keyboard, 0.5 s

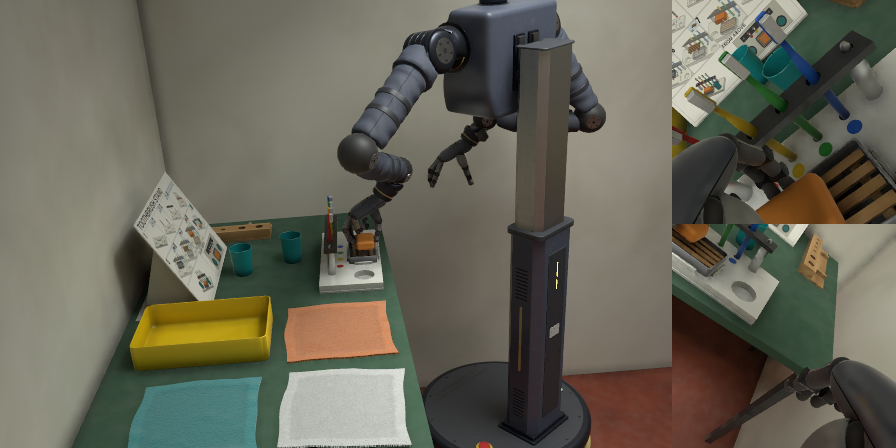R 302 766 2128, 0 100 0, -100 0 7, 96, tips 15 -12 123, 21 106 124, 4 106 125, -13 107 122, -28 104 102. L 20 821 1870, 0 100 -6, 100 0 -1, 45, tips 15 -16 124, 23 -76 125, 6 -76 125, -10 -43 56, -22 -42 51. Base. Camera 906, -3 38 92, 100 7 0

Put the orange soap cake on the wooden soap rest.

L> a8 f14 w19 i3 q1 x15
